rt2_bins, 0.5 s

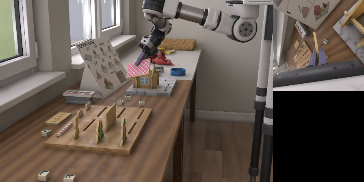R 704 -180 170, 51 35 -79, -39 -73 -57, 7. Base. Camera 327 1552 511, 21 -94 -26, -98 -22 0

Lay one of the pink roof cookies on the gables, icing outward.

0 124 46 137 152 78 167 237 128 128 128
